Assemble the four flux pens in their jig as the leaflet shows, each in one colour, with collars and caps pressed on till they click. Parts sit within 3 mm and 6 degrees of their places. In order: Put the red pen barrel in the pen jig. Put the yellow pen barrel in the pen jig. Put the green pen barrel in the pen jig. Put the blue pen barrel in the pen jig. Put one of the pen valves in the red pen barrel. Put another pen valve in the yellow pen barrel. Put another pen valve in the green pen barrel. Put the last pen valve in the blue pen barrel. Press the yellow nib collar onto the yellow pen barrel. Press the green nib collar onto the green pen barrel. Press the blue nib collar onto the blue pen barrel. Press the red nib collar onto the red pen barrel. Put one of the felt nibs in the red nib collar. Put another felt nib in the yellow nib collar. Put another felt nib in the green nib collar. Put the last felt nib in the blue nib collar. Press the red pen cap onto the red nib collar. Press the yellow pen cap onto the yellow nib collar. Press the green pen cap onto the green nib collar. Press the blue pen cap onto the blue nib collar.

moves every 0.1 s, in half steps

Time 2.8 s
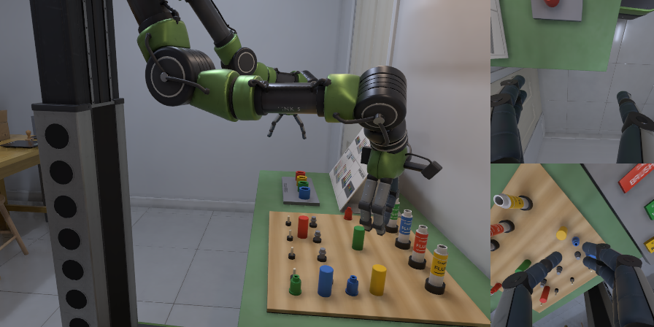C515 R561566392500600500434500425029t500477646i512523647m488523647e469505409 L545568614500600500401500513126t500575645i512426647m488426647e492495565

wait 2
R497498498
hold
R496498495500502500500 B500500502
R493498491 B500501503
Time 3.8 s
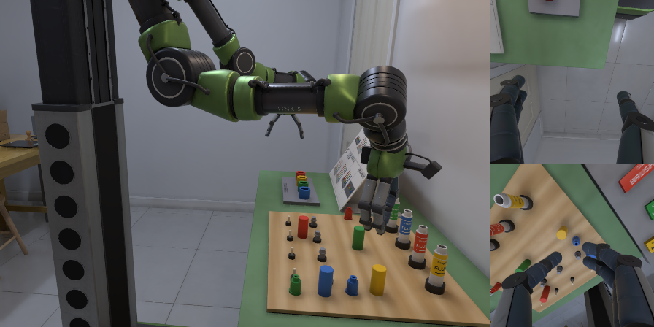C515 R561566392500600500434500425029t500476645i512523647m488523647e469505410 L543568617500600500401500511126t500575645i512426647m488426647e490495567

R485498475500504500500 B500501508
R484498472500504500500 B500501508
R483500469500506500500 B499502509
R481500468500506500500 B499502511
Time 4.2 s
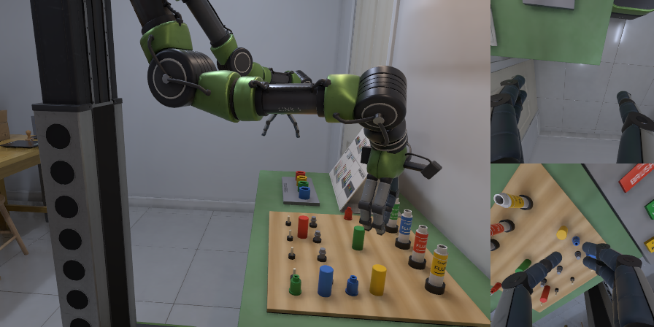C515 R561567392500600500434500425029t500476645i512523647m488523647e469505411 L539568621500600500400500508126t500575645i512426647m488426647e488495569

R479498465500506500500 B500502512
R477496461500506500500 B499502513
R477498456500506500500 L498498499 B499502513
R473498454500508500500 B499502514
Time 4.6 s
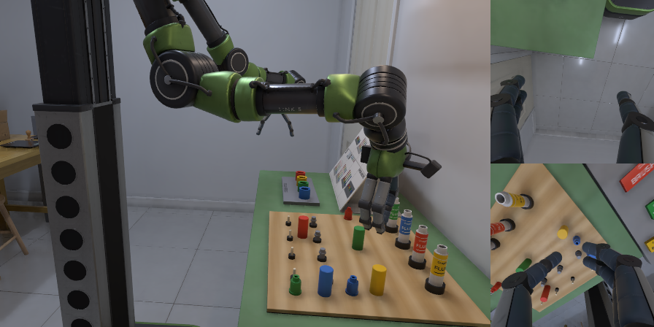C515 R561566393500600500434500425029t500476645i512523647m488523647e470506412 L533568627500600500400500504126t500575645i512426647m488426647e484495573

R473500452500508500500 B499503515
R472500449500508500500 B499503516
R470498448500508500500 B499503517
R470498445500510500500 B499503518
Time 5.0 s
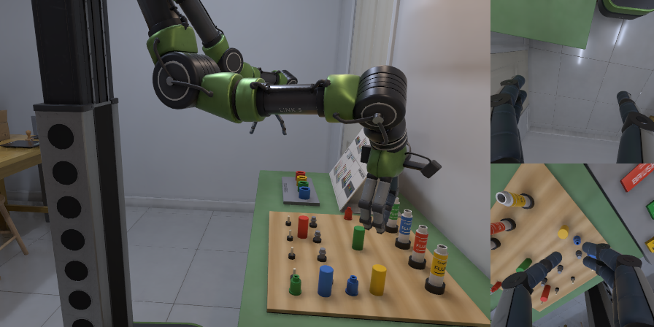C515 R562566393500600500434500425029t500476645i512523647m488523647e471507414 L525567634500600500400500499126t500575645i512426647m488426647e480495578

R469500442500510500500 B499503518
R468500440500510500500 B499503518
R467500437500510500500 B499503519
R466498436498512499500 B499503520
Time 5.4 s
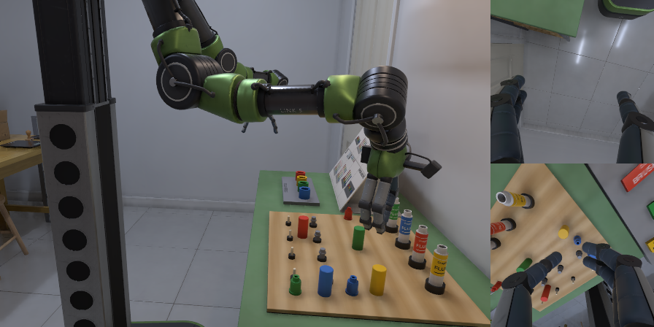C515 R562566393500600501434500425029t500476645i512523647m488523647e472507416 L516567641500600500400500493126t500575645i512426647m488426647e474495582

R464498435498512499500 B499504521
R461498431500512500500 B499504522
R461498431500512500500 B499504522
R460500430499512502500 B498504522
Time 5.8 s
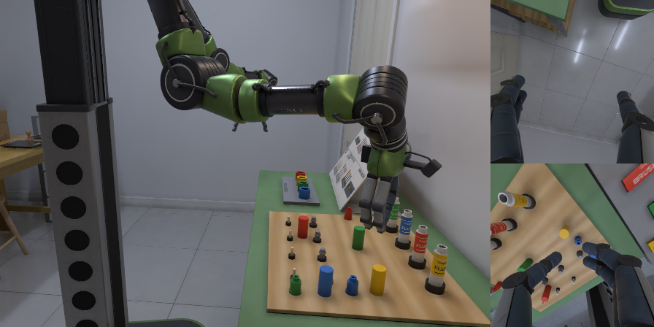C515 R562566393500600500434500425029t500476645i512523647m488523647e473508419 L505568649500600500401500486126t500575645i512426647m488426647e467495588

R461500428499512502500 B498504522
R460500426500512500500 B499503523
R459498423500512500500 B499504524
R459500423500512500500 B498504524
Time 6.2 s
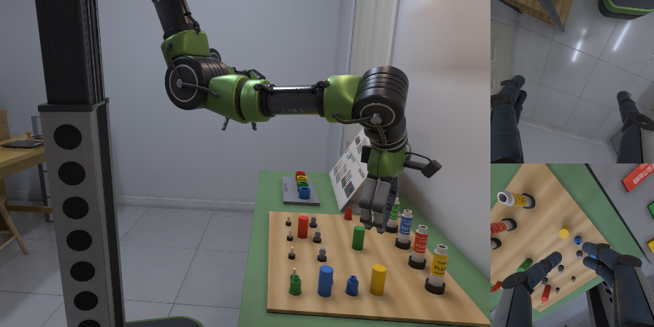C515 R562566393500600501434500425029t500476645i512523647m488523647e475508422 L492567657500600500402500479126t500575645i512426647m488426647e458494593

R458498425500514500500 B498504524
R457498424500514500500 B499504524
R456498421500514500500 B499504525
R458500422497512501500 B498504525
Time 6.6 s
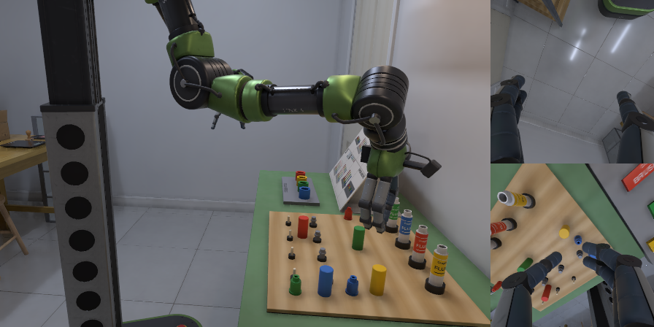C515 R562566394500600501434501425029t500476645i512523647m488523647e477508425 L478567664500600500404500472126t500575645i512426647m488426647e450494597

R459500420497514501500 B498504525
R457498419500514500500 B499505524
R457498419500514500500 B499505525
R456498421500514500500 B498504525
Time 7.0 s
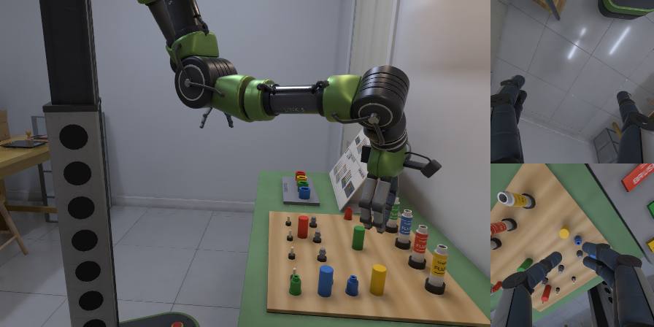C515 R562566394500600500434500425029t500476645i512523647m488523647e479508428 L463567670500600500406500465126t500575645i512426647m488426647e440494602

R456500421500514500500 B498504525
R456500421500512500500 B499504524
R456500421500512500500 B499504524
R458500422499512502500 B498504524
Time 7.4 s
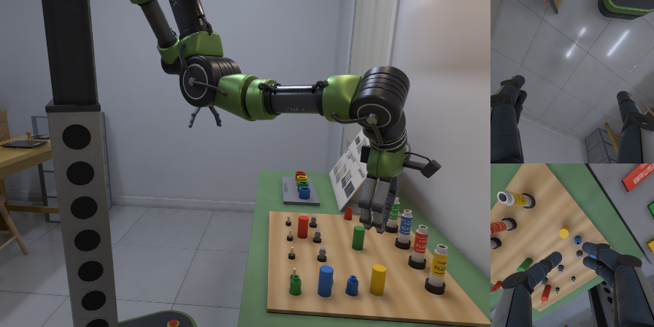C515 R562566393500600501434501425029t500476645i512523647m488523647e481507430 L448567675500600500409500458126t500575645i512426647m488426647e430494605

R458500422499514502500 B498504524
R458498422497514501500 B499504524
R458498425498514499500 B499504524
R460498426500512500500 B499504523
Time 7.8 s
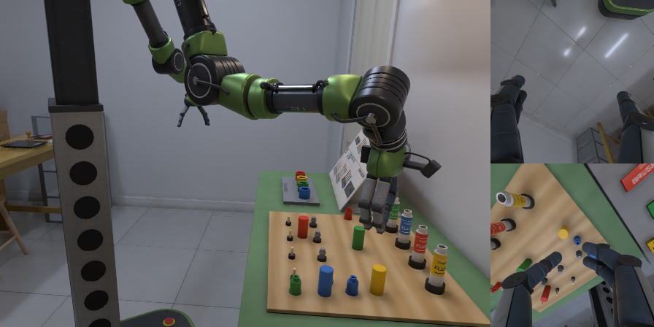C515 R562566393500600500434500425029t500476645i512523647m488523647e482507433 L434567678500600500413500451126t500575645i512426647m488426647e421494607

R461498428500512500500 B499504522
R461498428500512500500 B499504522
R462500429500512500500 B498504522
R461500431500512500500 B498503521
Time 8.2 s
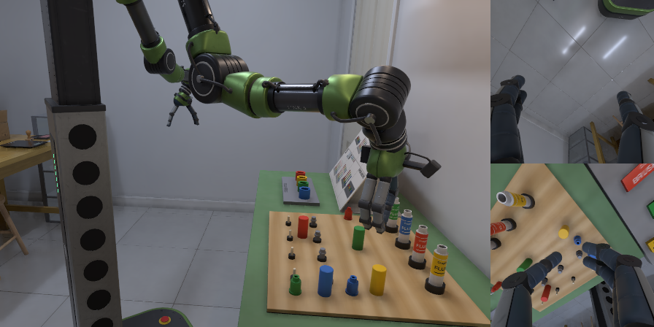C515 R562566393500600501434501425029t500476645i512523647m488523647e484506435 L420567681500600500416500446126t500575645i512426647m488426647e412494609

R463500432500512500500 B499503521
R465498433499510502500 B499504520
R467498437499510502500 B499504519
R465498440499510502500 B499503519
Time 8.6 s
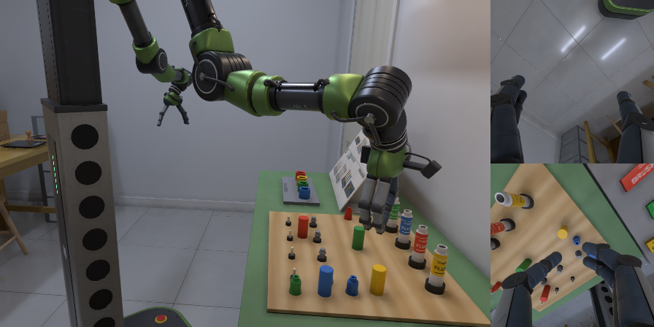C515 R562566393500600500434500425029t500476645i512523647m488523647e486505437 L407567682500600500420500441126t500575645i512426647m488426647e404494610

R467498441500510500500 B499503518
R469500442498510499500 B499503517
R470500445498510499500 B499503517
R470500448500508500500 B499502516
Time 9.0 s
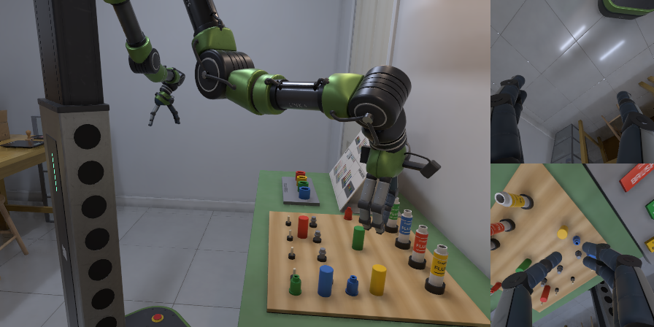C515 R561566393500600500434500425029t500476645i512523647m488523647e487504438 L396567682500600500423500436126t500575645i512426647m488426647e396494610

R473498452500508500500 B499502515
R474498453500508500500 B499502514
R477500456500508500500 B499503513
R478498459500508500500 B499502512
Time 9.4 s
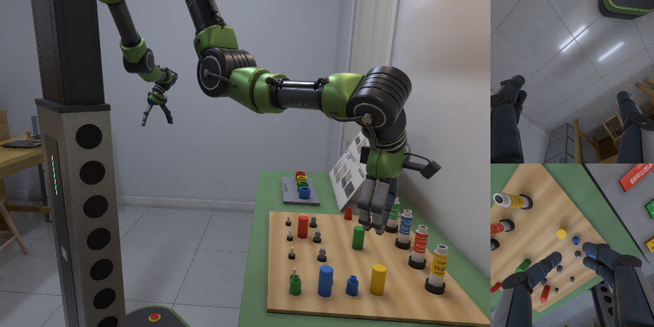C515 R561566392500600500433500425029t500476645i512523647m488523647e488503439 L388567682500600500426500433126t500575645i512426647m488426647e390494610

R478498462500506500500 B500502511
R481498466500506500500 B500502510
R481500468 B499502510
R484500472500504500500 B499501509
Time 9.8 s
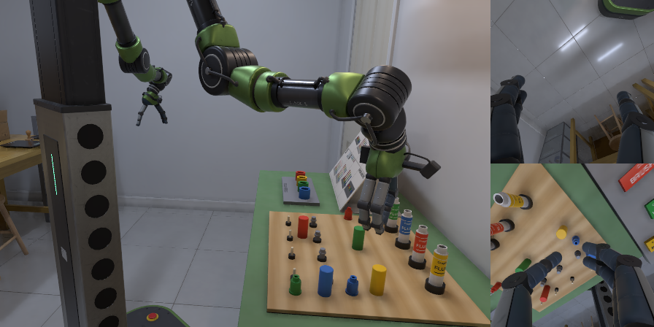C515 R561566392500600500434500425029t500476645i512523647m488523647e489502439 L381567682500600500428500431126t500575645i512426647m488426647e386494610

R486500473500504500500 B500501507
R487500474500504500500 B500501506
R491500481500504500500 B499501506
R491498483 B499501505
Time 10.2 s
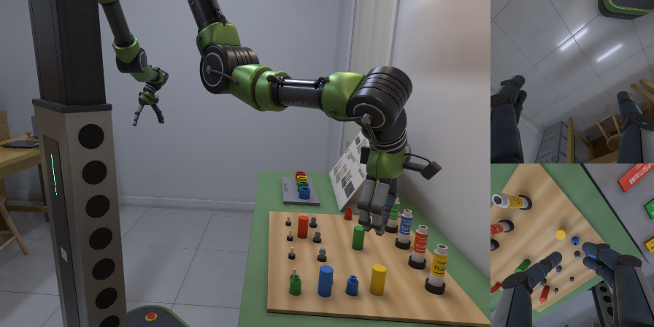C515 R561567392500600501433500425029t500476645i512523647m488523647e490501439 L377567682500600500429500429126t500575645i512426647m488426647e383494610

R491498488 B500501503
R492498490 B500500502
R494500494500502500500
hold
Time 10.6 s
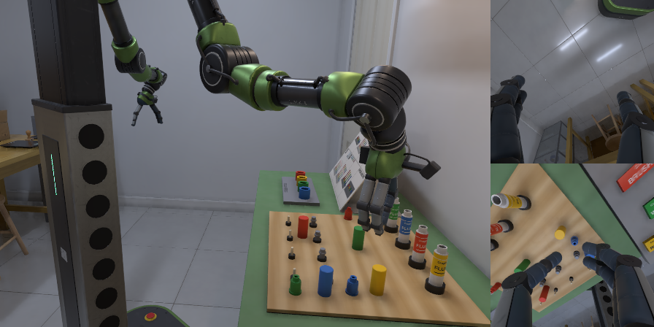C515 R560566391500600500433500426029t500476645i512523647m488523647e490501439 L376567682500600500430500429126t500575645i512426647m488426647e382494610

R498500496
hold
R498498499
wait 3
R498498499 L498500499
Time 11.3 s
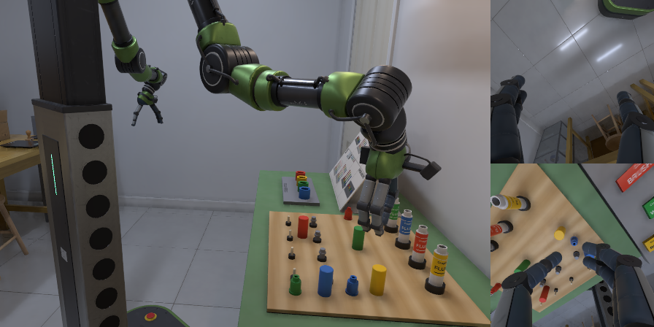C515 R560566391500600500433500426029t500476645i512523647m488523647e490501439 L376567682500600500430500429126t500575645i512426647m488426647e382494610

Re499508502 L498506499e500506500
Re499516502 L498514499e500514500
Re499528502 L498524499e500526500
Re499536502 L498534499e500534500
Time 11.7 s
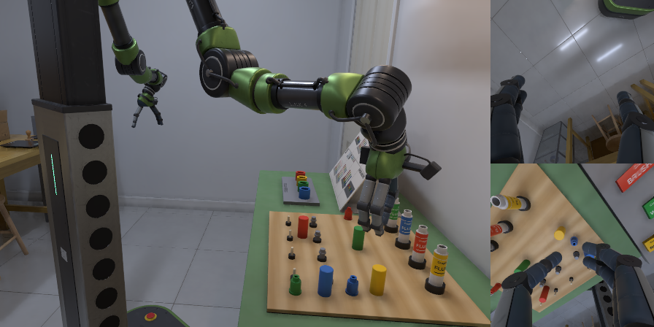C515 R560566391500600500433500426029t500476645i512523647m488523647e490503439 L376570682500600500429500429126t500575645i512426647m488426647e382496610

Re499544502 L498542499e500542500
Re499548502 L498546499e500548500
Re500550500 L498548499e500550500
Re501548498 L498546499e500550500
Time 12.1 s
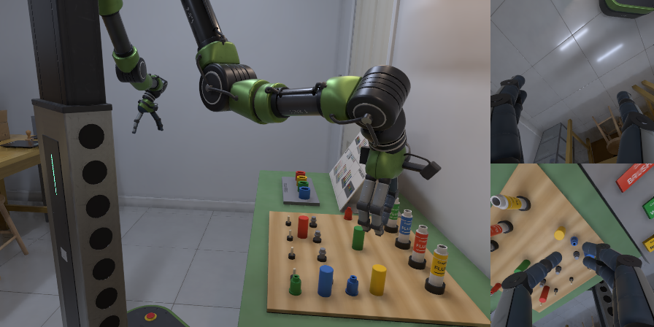C515 R560566391500600500433500426029t500476645i512523647m488523647e489511440 L376578682500600500430500429126t500575645i512426647m488426647e382504610

Re501544498 L498544499e500546500
Re503538499 L498538499e500540500
R498500499e503530499 L498530499e499530502
Re501520498 L498520499e499520502
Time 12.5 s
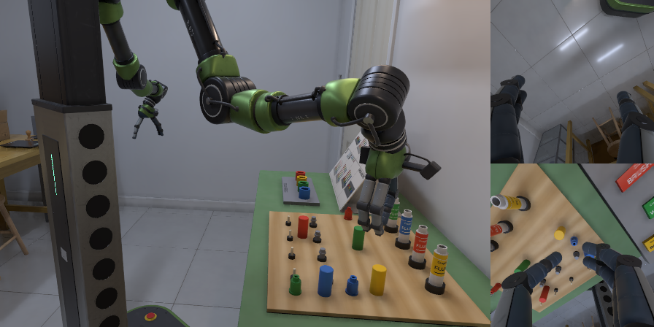C515 R560566391500600500433500426029t500476645i512523647m488523647e490517439 L376584682500600500430500429126t500575645i512426647m488426647e382510610

hold
hold
hold
hold
R512490512t500494500i500506500m500506500
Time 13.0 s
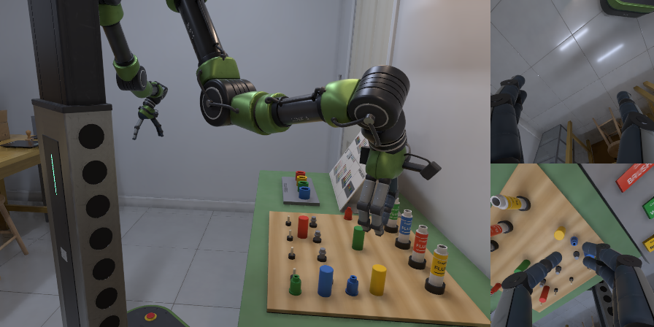C515 R561566391500600500433500426029t500476645i512523647m488523647e490519439 L376585682500600500430500429126t500575645i512426647m488426647e382512610

R530484524500502500500
R558488548500504500500
R582502566500506500500
R599516581500506500500
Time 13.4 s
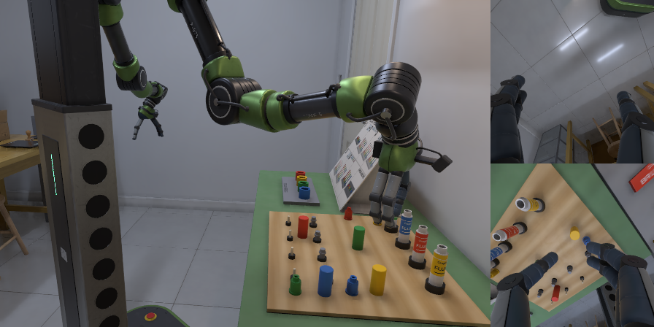C515 R570565399499600500431500427041t500471645i512528647m488528647e493518441 L376585682500600500430500429126t500575645i512426647m488426647e382512610

R605526587500506500500
R605530587499508497500
R603534586499508497500
R599536581
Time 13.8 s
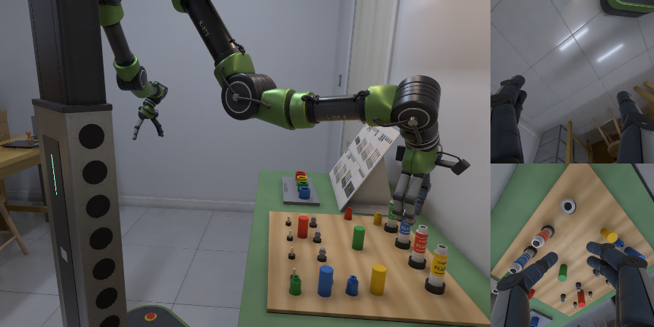C515 R588571413499600500428500430041t500470645i512528647m488528647e501515445 L376585682500600500429500429126t500575645i512426647m488426647e382512610

R588538575499506497500
R568536558
R544530540
R523518520501502498500
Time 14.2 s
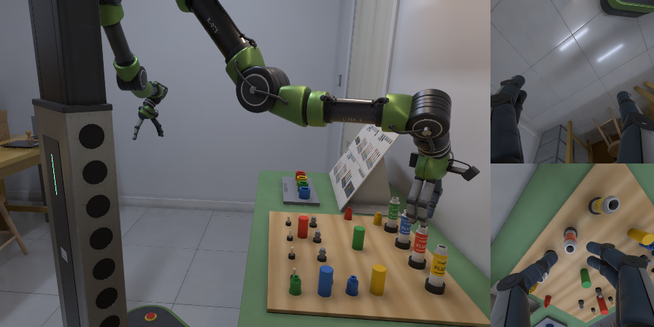C515 R599576422499600500427500432041t500470645i512528647m488528647e509511448 L376585682500600500429500429126t500575645i512426647m488426647e382512610

hold
R502502501
hold
hold
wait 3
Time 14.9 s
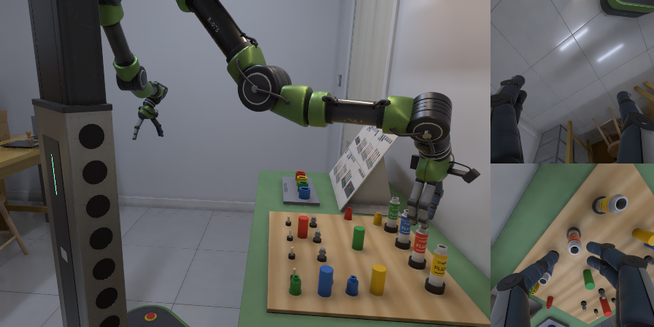C515 R600577423500600500426500432041t500470645i512528647m488528647e510511448 L376585682500600500430500429126t500575645i512426647m488426647e382512610

R497498501
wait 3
R497512498t500504500i500495500m500495500
R498526496t500505500
R498540496t500505500i500495500m500495500
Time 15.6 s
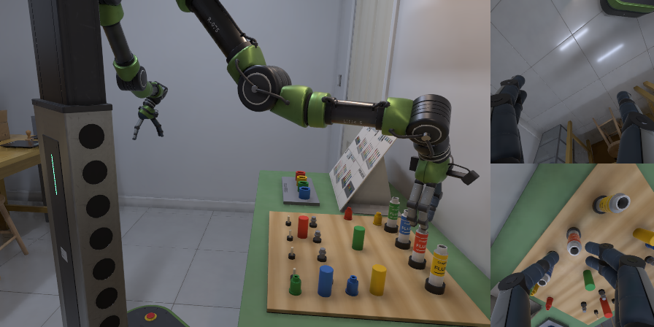C515 R599579423500600500427500432035t500473645i512525647m488525647e510511448 L376585682500600500430500429126t500575645i512426647m488426647e382512610

R498548496t500505500i500495500m500495500
R497544498t500505500i500495500m500495500
R496534500t500505500i500495500m500495500
R497518501t500505500i500495500m500495500
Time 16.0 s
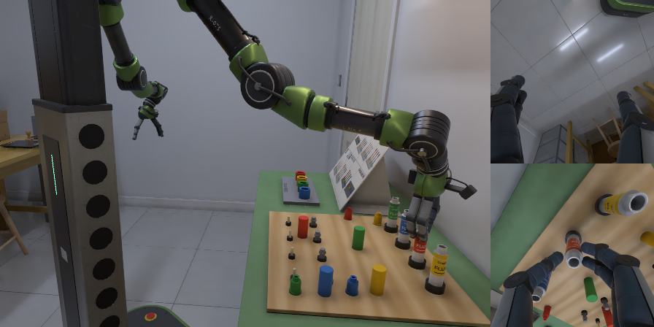C515 R599586422500600500426500432024t500479645i512520647m488520647e511509447 L376585682500600500430500429126t500575645i512426647m488426647e382512610

Rt500505500i500495500m500495500
Rt500505500i500495500m500495500
R498500499t500499500i500499500m500494500
Rt500503499i500497499m500497499
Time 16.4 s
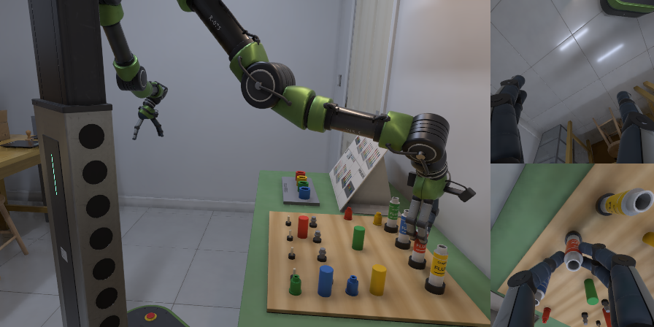C515 R599587423500600500426500432018t500482646i512517647m488516647e512509447 L376585682500600500430500429126t500575645i512426647m488426647e382512610

Rt500508497i500494498m500495498
R498490499t500510497i500494498
R498470499
R490452517500498500500i500493497m500494497
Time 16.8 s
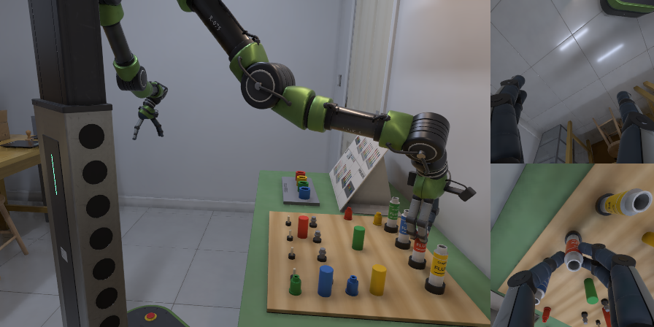C515 R599586422500600500426500432016t500483645i512517647m488516647e511509447 L376585682500600500430500429126t500575645i512426647m488426647e382512610

R473442547500496500500
R454448582500492500500t500508497i500492497
R443460606500490500500t500509497m500493498
R437476620499490502500t500510496i500491497m500492498
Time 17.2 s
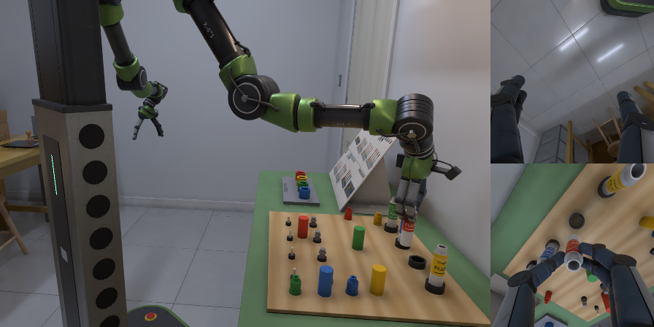C515 R594578433500600500429500430016t500483645i512517647m488516646e502518454 L376585682500600500430500429126t500575645i512426647m488426647e382512610

R435486627499490502500t500511496i500490497
R435492627499490502500
R437494628500488500500m500491497
R440494627500488500500
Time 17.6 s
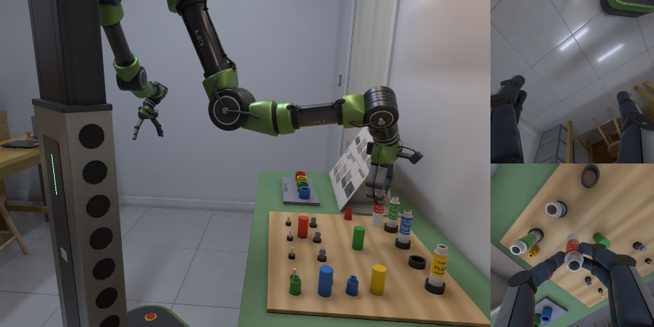C515 R584576454500600499433499426016t500484645i512517647m488516647e490525465 L376585682500600500430500429126t500575645i512426647m488426647e382512610

R441494628502488501500
R443494629502490501500
R445494630502490501500
R448496632500488500500
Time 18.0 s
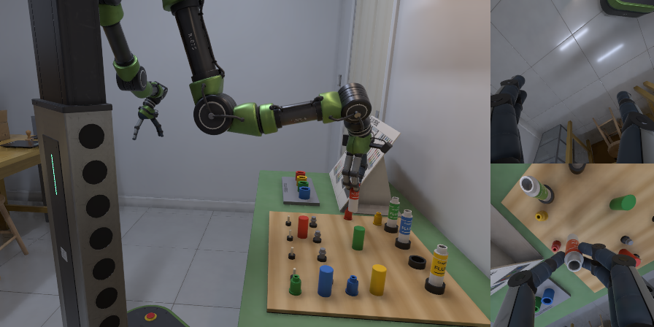C515 R575575475500600499438499422016t500484645i512517647m488515647e479529472 L376585682500600500430500429126t500575645i512426647m488426647e382512610

R453496632500488500500
R455496633500488500500
R457494633502490501500
R461494635502490501500
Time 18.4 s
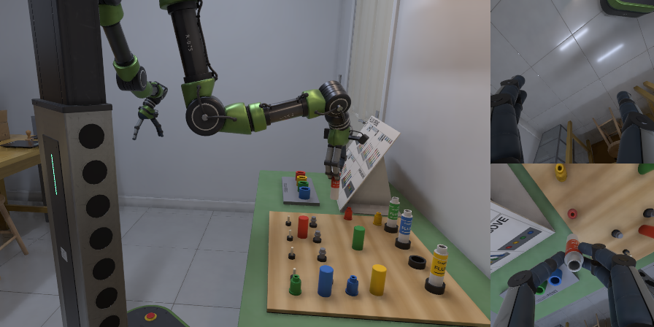C515 R568574497500600498443498418016t500484645i512517647m488515647e472530476 L376585682500600500430500429126t500575645i512426647m488426647e382512610

R465494635502488501500
R467494636500488500500
R469494637500488500500
R472494639500490500500
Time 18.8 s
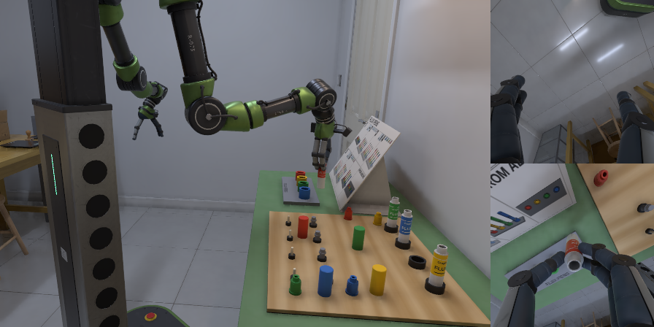C515 R562574519500600497449498414016t500484645i512517647m488515647e472530479 L376585682500600500430500429126t500575645i512426647m488426647e382512610

R475494638502490501500
R479494638502488501500
R479496638502488501500
R481494639502488501500
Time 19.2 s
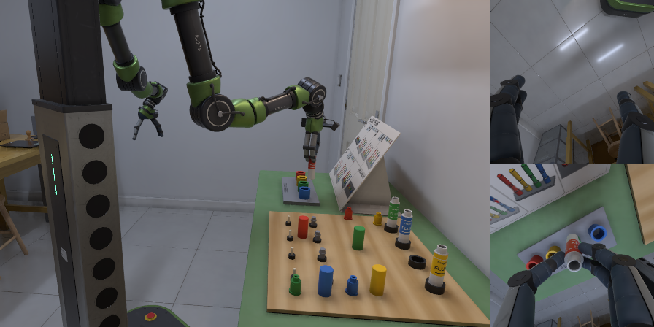C515 R558573542499600497454497411016t500484645i512517647m488515647e477529486 L376585682500600500430500429126t500575645i512426647m488426647e382512610

R484496639501490498500
R484498634501490498500
R486502626500490500500
R488506604502492501500
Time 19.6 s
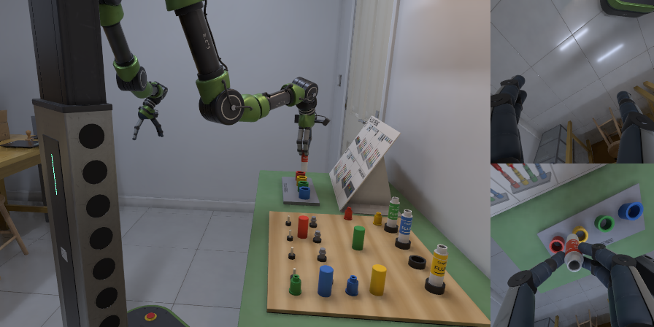C515 R556573565500600497459497409016t500484645i512517647m488515647e483526496 L376585682500600500430500429126t500575645i512426647m488426647e382512610

R492510574502494501500 L499498497
R495510544
R498506520
hold
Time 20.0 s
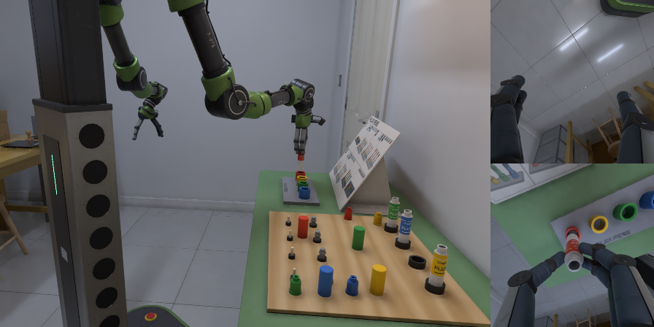C515 R555575575499600497462497408016t500484645i512517647m488515647e485523501 L376585682500600500429500429126t500575645i512426647m488426647e382512610

hold
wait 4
R500500496
hold
hold
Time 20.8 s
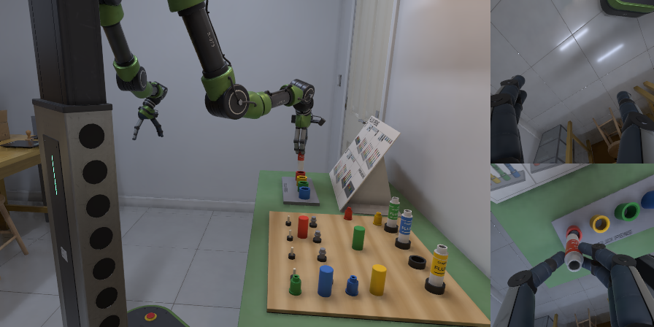C515 R555575575499600497462497408016t500484645i512517647m488515647e485523501 L376585682500600500430500429126t500575645i512426647m488426647e382512610

hold
R502500492
R503500488503500499500
R504504486
R502510489
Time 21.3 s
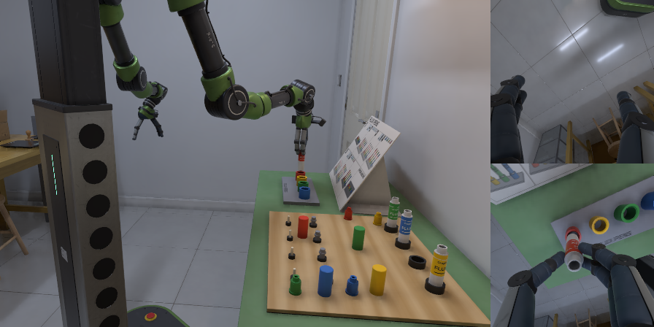C515 R555575574500600498462498408016t500484645i512517647m488515647e485524500 L376585682500600500430500429126t500575645i512426647m488426647e382512610

R501516494
R500522496
R499528497
R499534497
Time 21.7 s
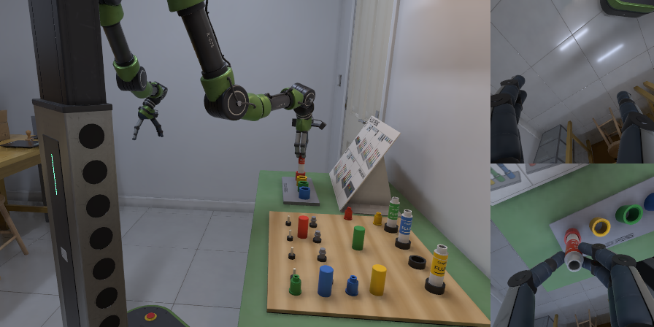C515 R556579574500600498462498408016t500484645i512517647m488515647e485524500 L376585682500600500430500429126t500575645i512426647m488426647e382512610

R499536497
R499536497
R499526497
hold
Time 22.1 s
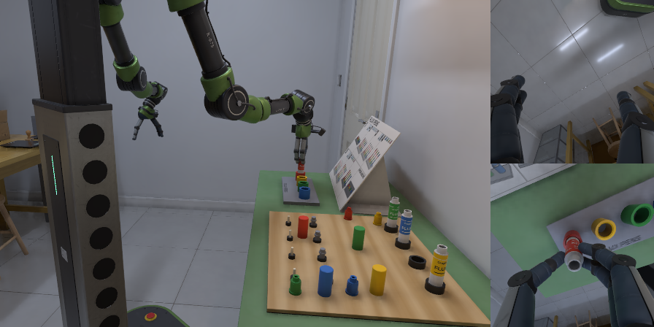C515 R556585574499600498462498408016t500484645i512517647m488515647e485524500 L376585682500600500430500429126t500575645i512426647m488426647e382512610

hold
hold
hold
R501502498t500507497i500492497m500493497
R501504498t500502499i500497499m500498499
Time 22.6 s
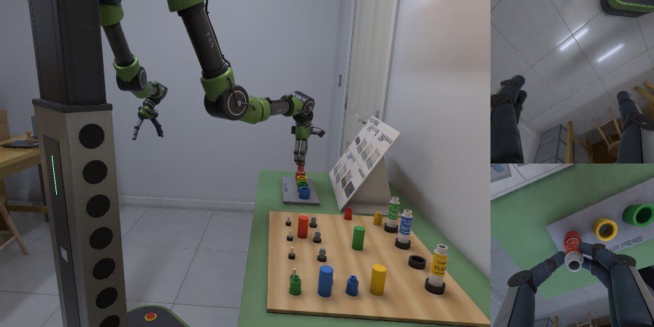C515 R556586574500600498462498408016t500483645i512517647m488515647e485524500 L376585682500600500430500429126t500575645i512426647m488426647e382512610

Rt500499500i500501500m500501500
Rt500498500i500503500m500502500
Rt500497500i500504500m500504500
R499498497t500496500i500504500m500504500
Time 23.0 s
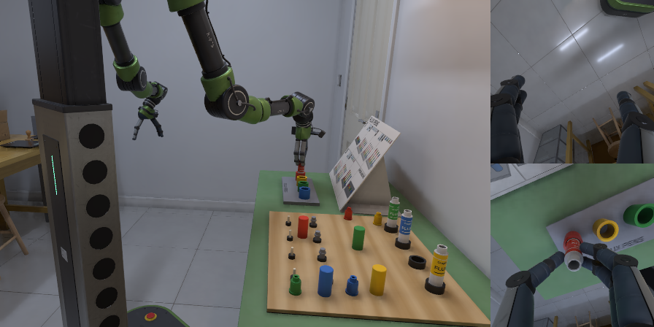C515 R556586574500600498462498408021t500481645i512519647m488518647e485524500 L376585682500600500430500429126t500575645i512426647m488426647e382512610

R499492497t500490500i500510500m500511500
R499480495i500508500
R501452487
R505426471500504500500
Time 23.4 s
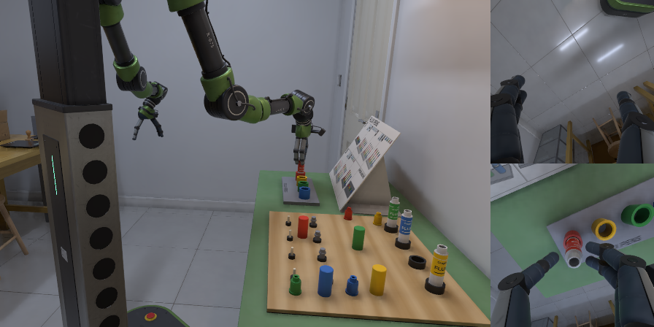C515 R556583573500600498462498408039t500472645i512528647m488527647e485524500 L376585682500600500430500429126t500575645i512426647m488426647e382512610

R515422439500510500500
R522434406500518500500
R528456380500524500500
R530476365499526502500
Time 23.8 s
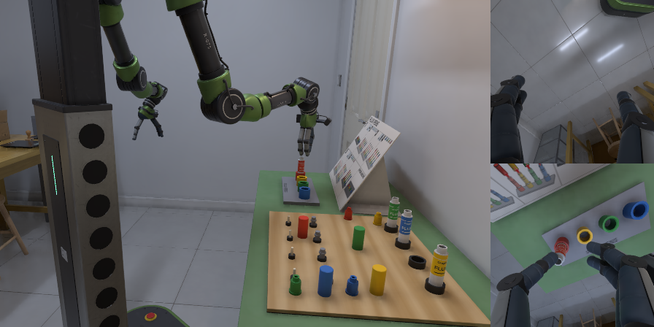C515 R559572561500600499454499411041t500471645i512529647m488528647e482526494 L376585682500600500430500429126t500575645i512426647m488426647e382512610

R533490360499526502500
R534498358500526500500
R534502358500528500500
R532502359498528499500
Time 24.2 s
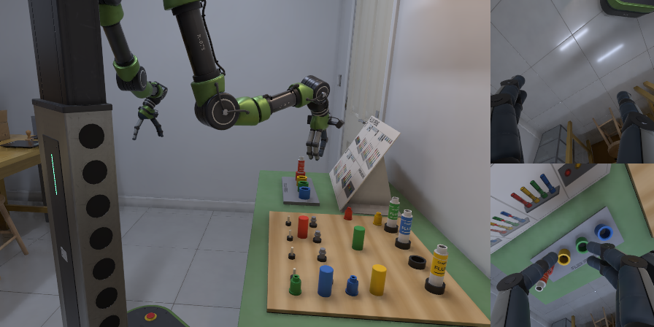C515 R564571538499600499442499419041t500471645i512529647m488529647e478529485 L376585682500600500430500429126t500575645i512426647m488426647e382512610

R532502359498528499500
R532502359498526499500
R534502358500526500500
R533504357500528500500
